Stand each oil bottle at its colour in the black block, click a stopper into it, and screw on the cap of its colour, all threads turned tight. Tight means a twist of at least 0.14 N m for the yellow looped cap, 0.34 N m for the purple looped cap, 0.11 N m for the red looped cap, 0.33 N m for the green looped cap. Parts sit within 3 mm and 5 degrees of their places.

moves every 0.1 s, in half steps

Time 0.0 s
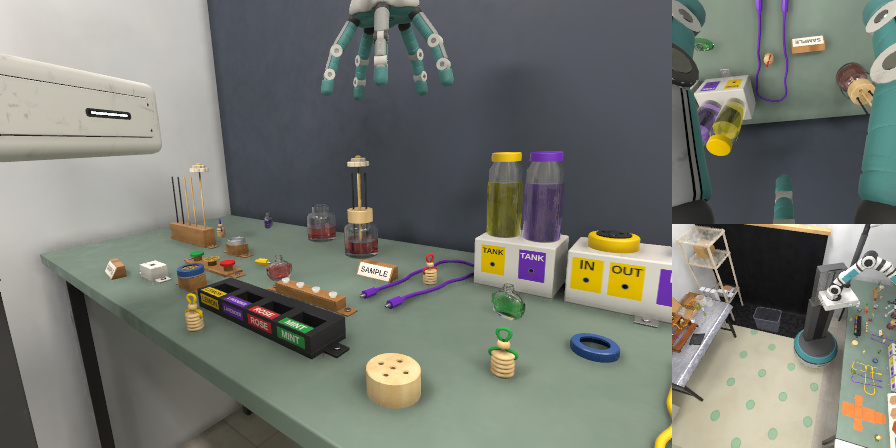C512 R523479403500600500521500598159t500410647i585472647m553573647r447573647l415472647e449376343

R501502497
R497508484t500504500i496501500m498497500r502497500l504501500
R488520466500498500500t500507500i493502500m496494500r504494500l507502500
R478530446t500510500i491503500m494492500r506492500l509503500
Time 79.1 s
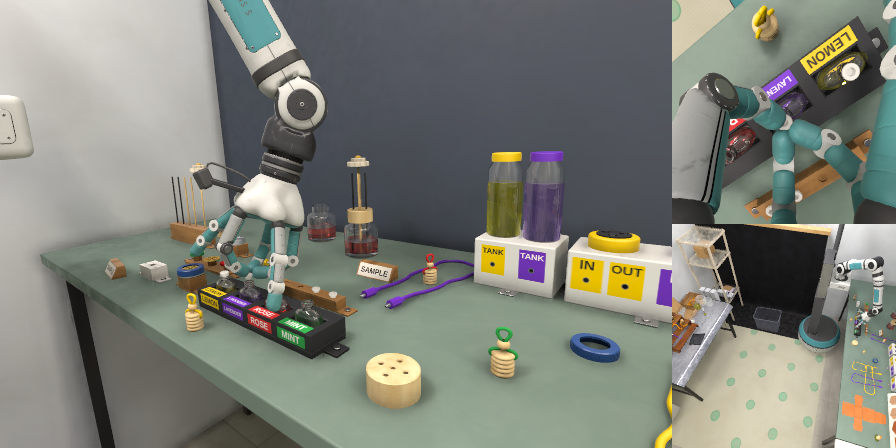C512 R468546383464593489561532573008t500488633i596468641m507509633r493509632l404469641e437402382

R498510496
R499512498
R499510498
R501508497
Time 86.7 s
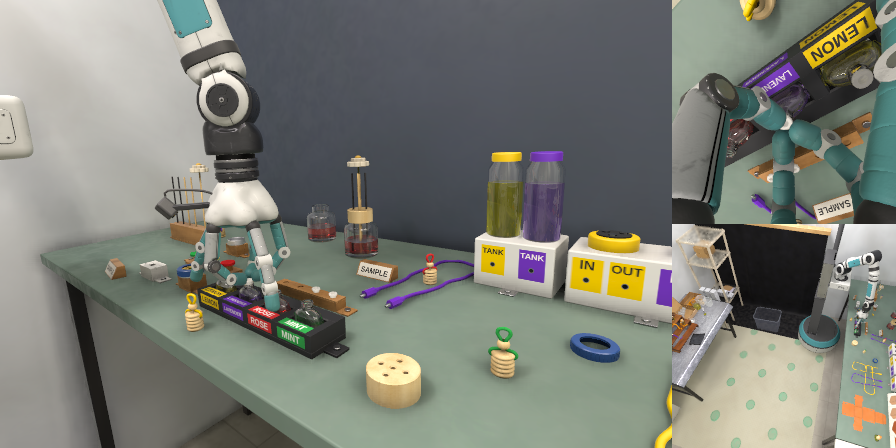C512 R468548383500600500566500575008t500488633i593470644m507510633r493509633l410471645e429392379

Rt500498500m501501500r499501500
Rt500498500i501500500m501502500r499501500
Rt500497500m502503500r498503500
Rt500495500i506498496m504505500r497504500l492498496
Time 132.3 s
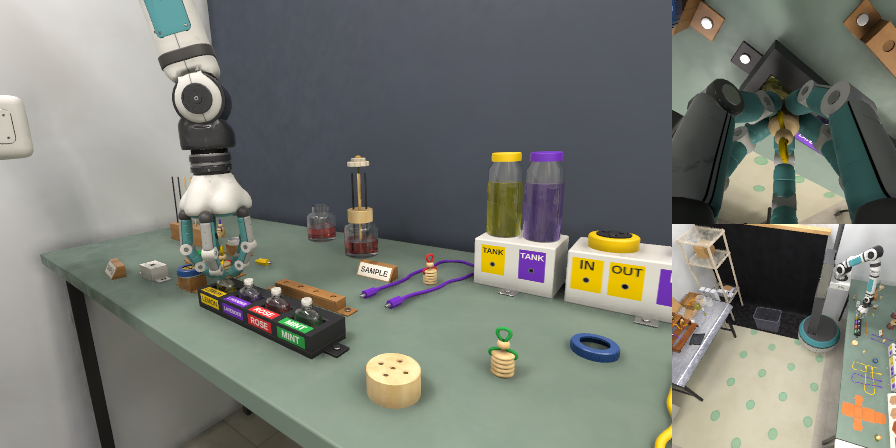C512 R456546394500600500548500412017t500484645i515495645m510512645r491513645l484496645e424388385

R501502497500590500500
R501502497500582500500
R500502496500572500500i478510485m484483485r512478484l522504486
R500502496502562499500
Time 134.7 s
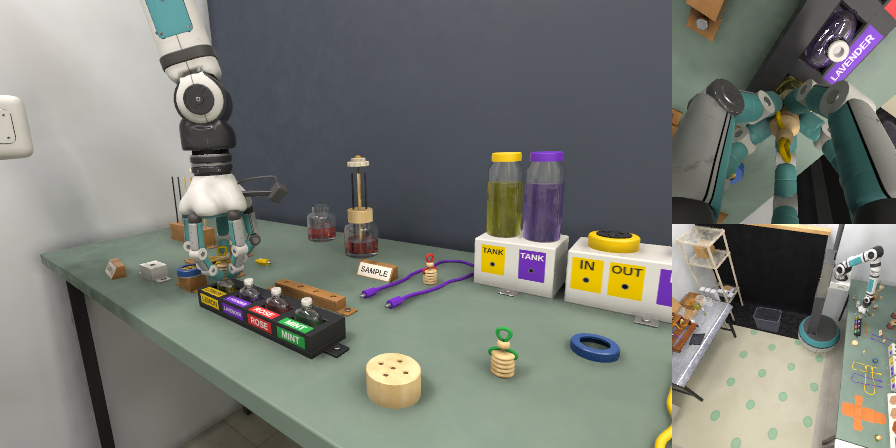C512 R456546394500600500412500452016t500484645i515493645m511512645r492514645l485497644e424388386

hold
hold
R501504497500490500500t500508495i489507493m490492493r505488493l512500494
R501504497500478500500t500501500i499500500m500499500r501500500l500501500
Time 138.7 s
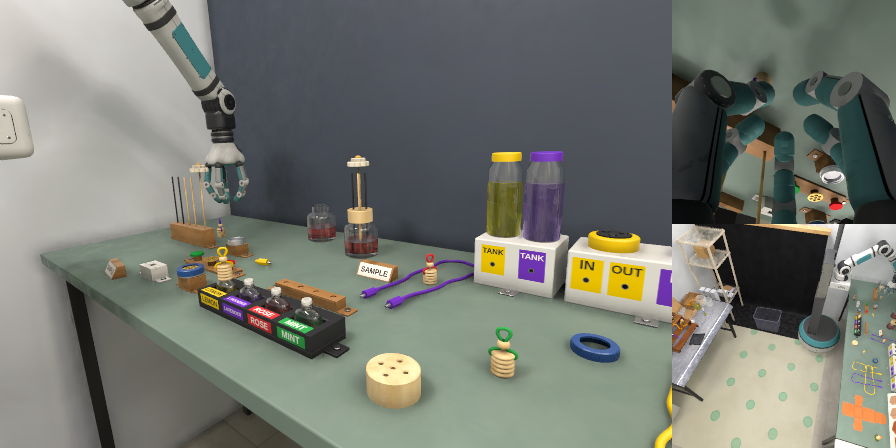C512 R425534516500600500549500413035t500474647i524492646m515520646r485521646l476493646e395403443

R472504507
hold
hold
R501500497
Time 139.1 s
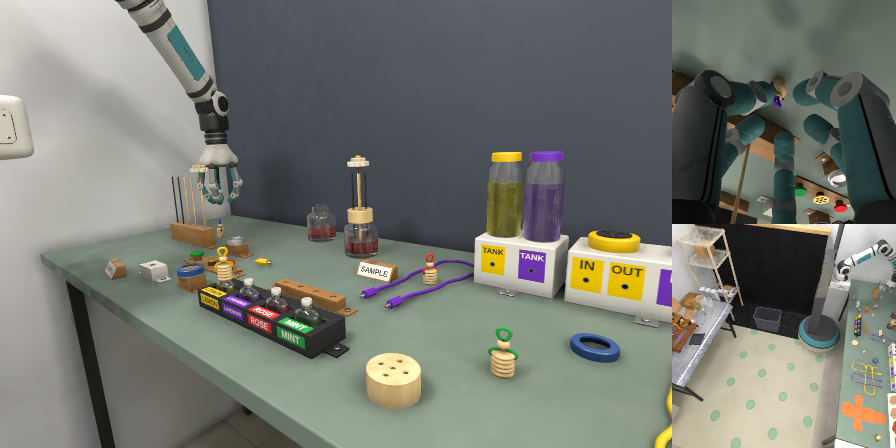C512 R422534517500600500550499414035t500474647i524492646m515520646r485521646l476493646e393403444

R500502496
R495516489
R491534482
R492548479
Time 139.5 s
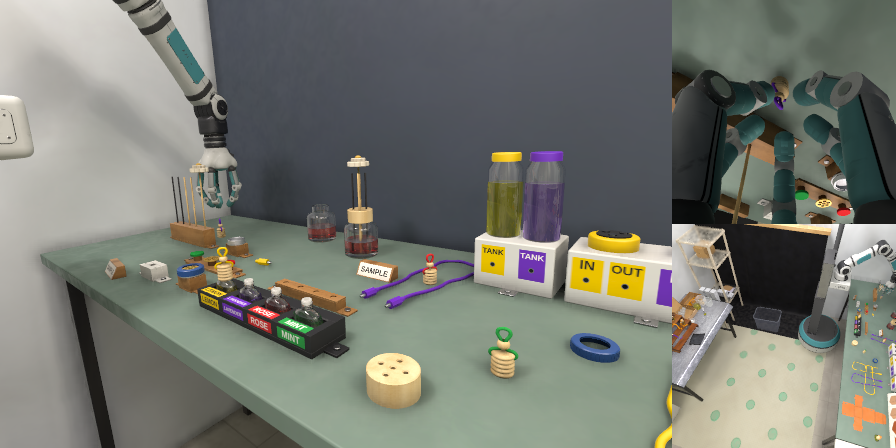C512 R421538516500600500550500414035t500474647i524492646m515520646r485521646l476493646e393404444

R492552479
R493550481
R496546487
R498538492
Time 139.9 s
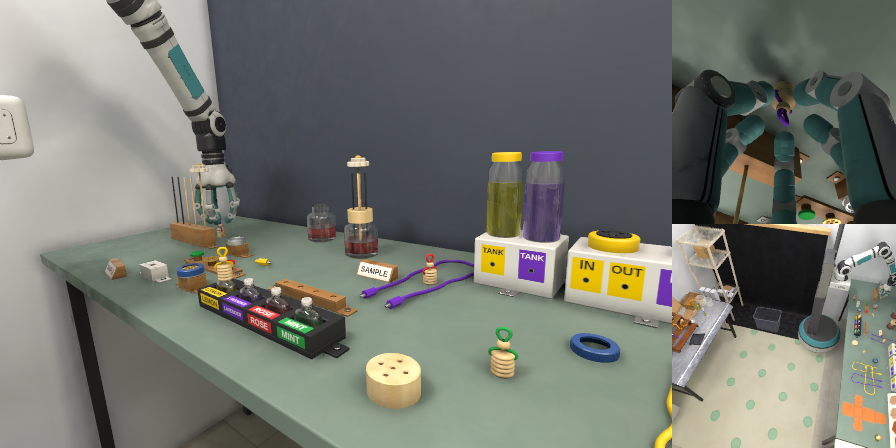C512 R419549513500600500550500414035t500474647i524492646m515520646r485521646l476493646e394409447

R499532494
R500528496
R500526496
R500516496
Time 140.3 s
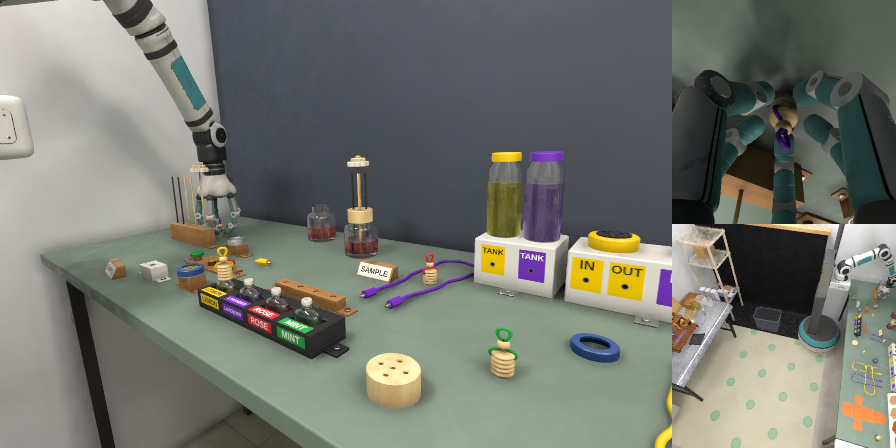C512 R419555512500600500550500414035t500474647i524492646m515520646r485521646l476493646e395413449

hold
hold
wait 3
R499498498
hold
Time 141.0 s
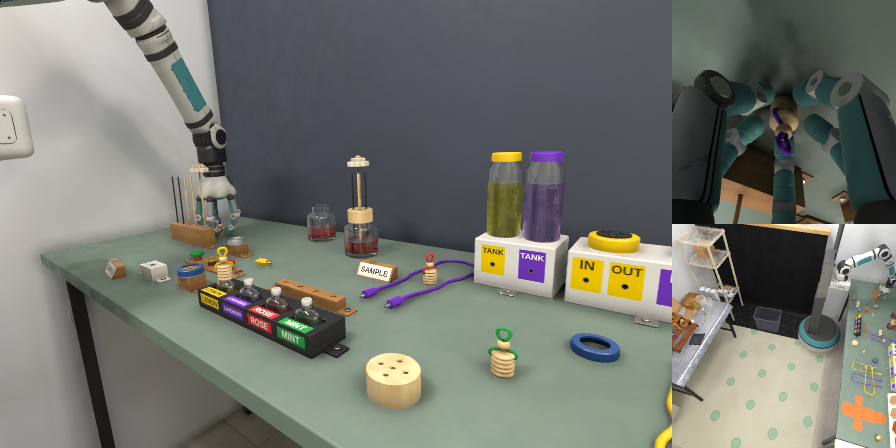C512 R419556512500600500550500414035t500474647i524492646m515520646r485521646l476493646e395413449

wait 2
R500502496t500504500i497501500m498498500r501498500l503500500
R500504496t500505500i496502500m497496500r502496500l504501500
Rt500505500i496502500r502496500l504501500
R500502496t500505500i495502500m497496500r503496500l505501500
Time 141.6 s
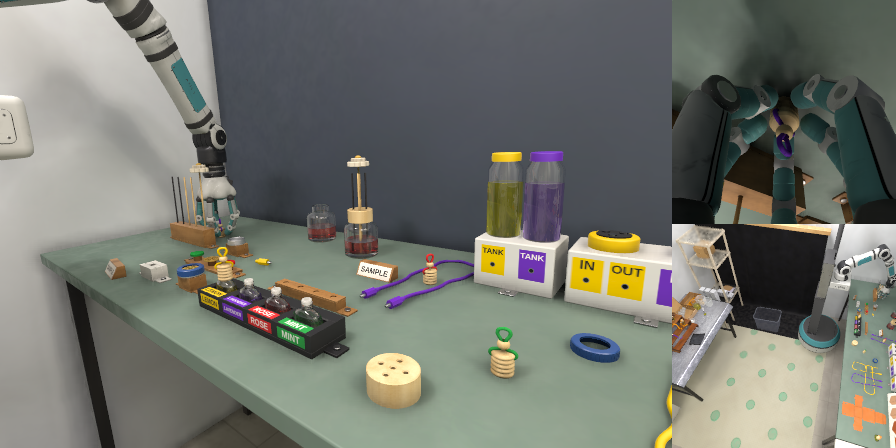C512 R419556512500600500550500414027t500479647i521493647m513517647r487518647l479493646e395413450

Rt500505500i495501500m497496500r503496500l505501500
Ri495501500r503496500l505502500
Rt500504498i495502497m497495497r503496497l505502497
Rt500508495i490503494m493491493r507491494l510503494
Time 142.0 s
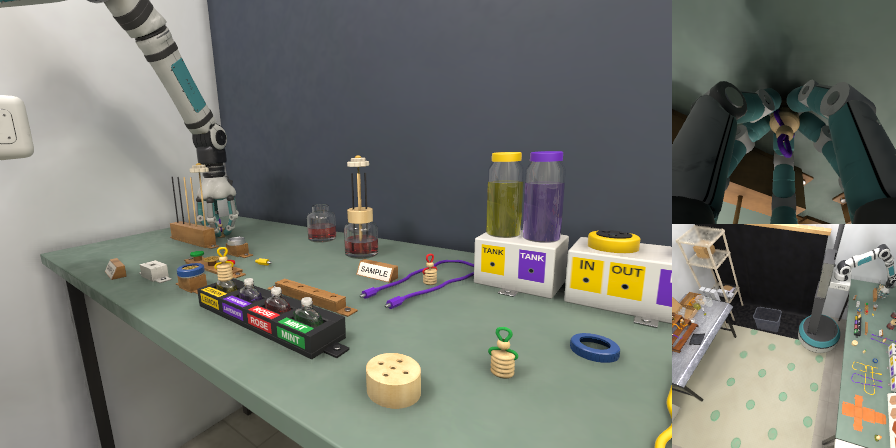C512 R419556512500600500550500414021t500482647i517494647m511515647r489515647l483494647e395413450

R501496497t500509494i489504493m492489492r507490492l511504493
R503480501t500509495i489504493r508490493l511504493
R507460505t500509495m493489493r508490493l512504493
R518442514i489503494
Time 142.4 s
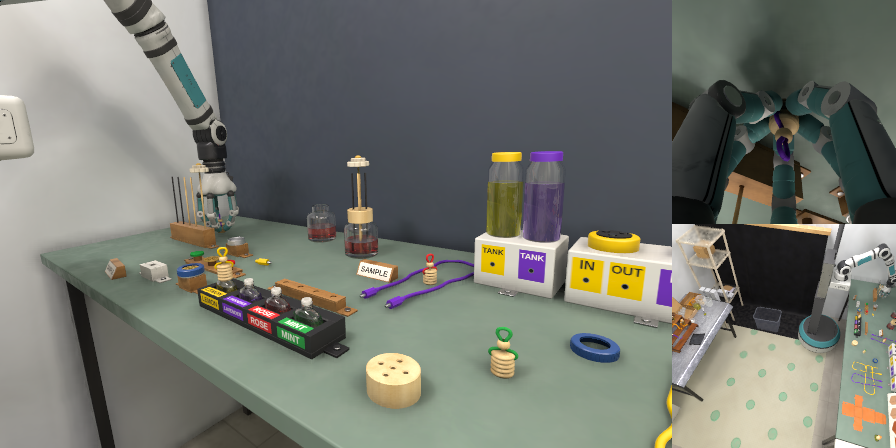C512 R420552513500600500550500414018t500484646i516495645m510514646r490514645l484494645e395411448

R530434516500496500500
R551438499500492500500
R570448475501486502500
R583458455501482502500
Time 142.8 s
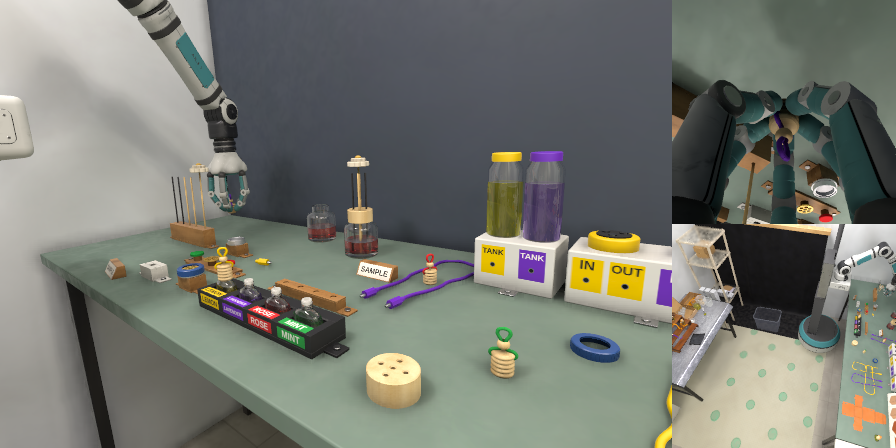C512 R430539513500600500555500417018t500484646i516495645m510514646r490514645l484494645e398405443

R587468442500478500500
R579476425500470500500
R568480411500464500500
R553486398500456500500
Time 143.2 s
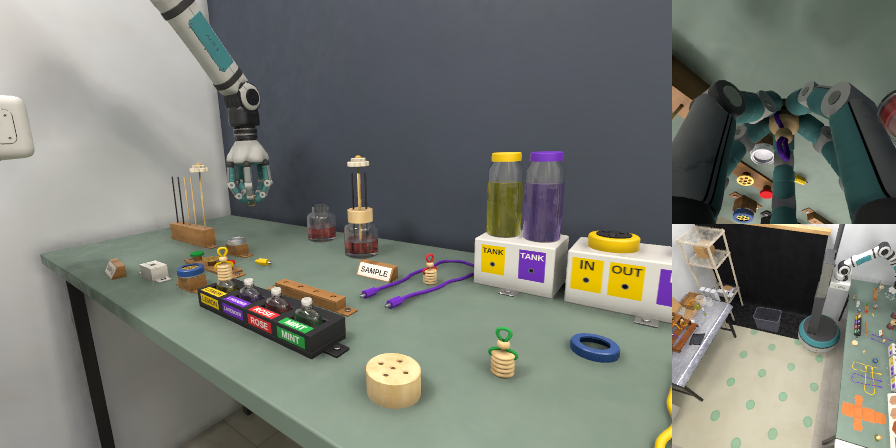C512 R445533501500600500569501428018t500484646i516495645m510514646r490514645l484494645e406399434

R543490392499450498500
R533494386499448498500
R527498382500446500500
R526500380500444500500
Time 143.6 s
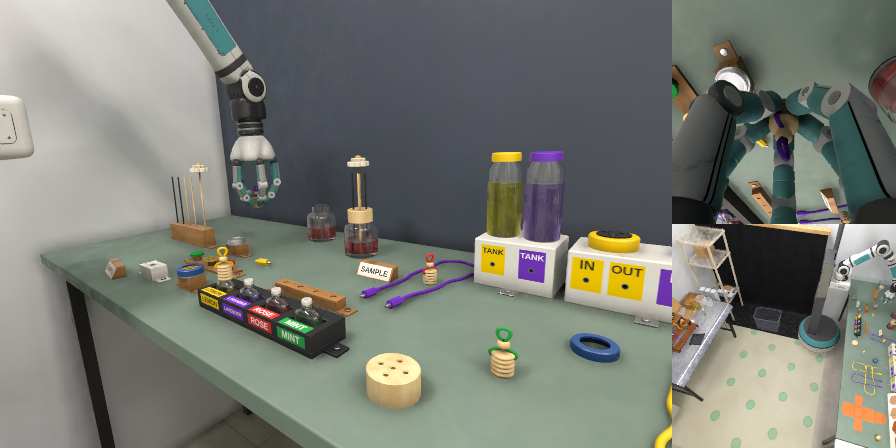C512 R455531474500600501593500463018t500484646i516495645m510514646r490514645l484494645e409392422

R524500381500444500500
R524498381498442501500
R523498379498442501500m493488492r507489493
R523500379500444500500
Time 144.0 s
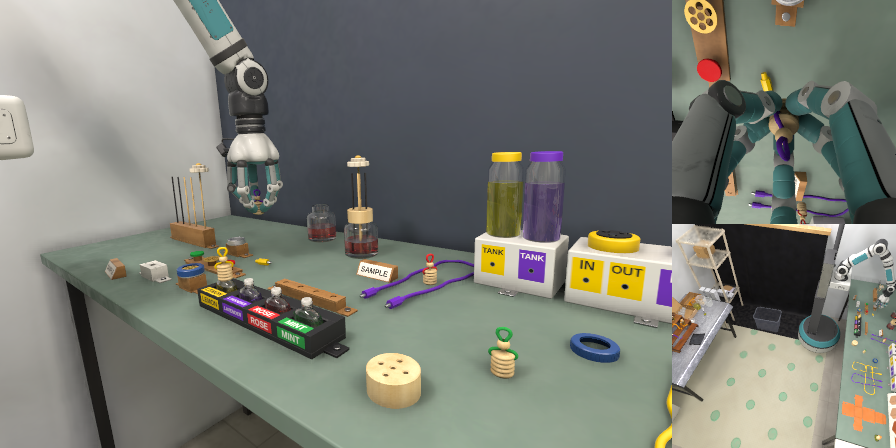C512 R460531449500600501600500504018t500484646i516495645m510514645r490514645l484494645e412386410

R524500381499444498500
R524500381497444499500
R522498382498444501500
R521500385500444500500
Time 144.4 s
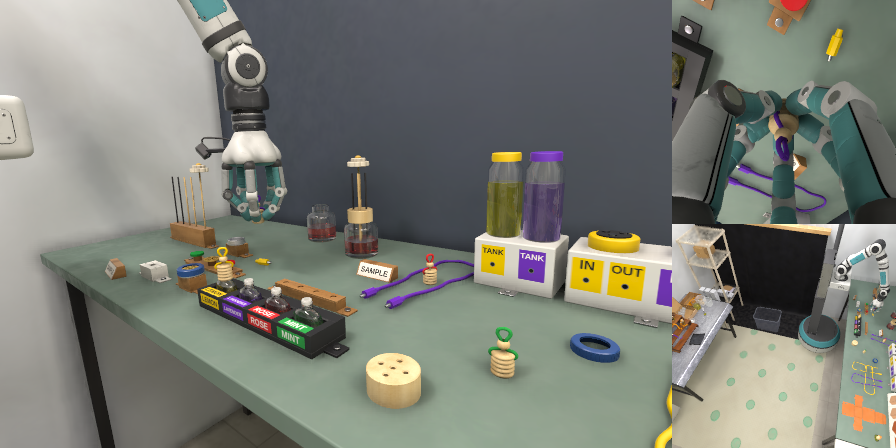C512 R465530423500600500590500544018t500484646i516495645m510514645r490514645l484494645e414383397

R519502388500446500500
R516504392497450499500
R511506395497452499500
R506510399500456500500
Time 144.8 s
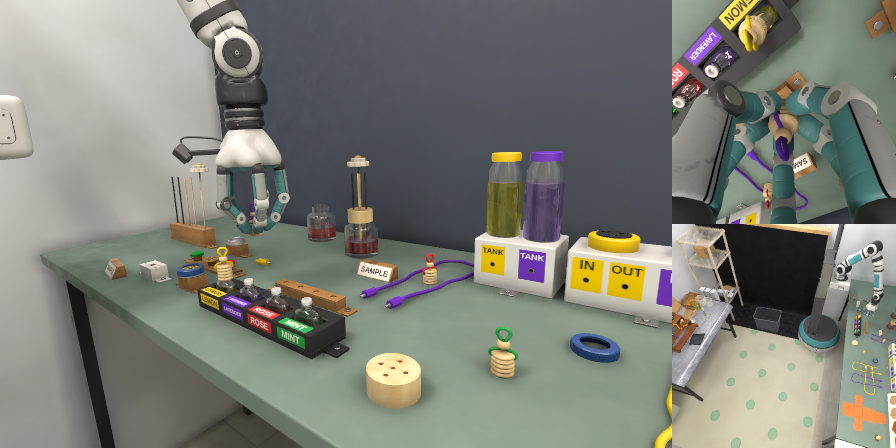C512 R468530400500600500567500574018t500484646i516495645m510514645r490514645l484494645e416382386

R502512408500460500500m494488493r508490493
R499512425498468501500
R498510445497476499500
R498506470
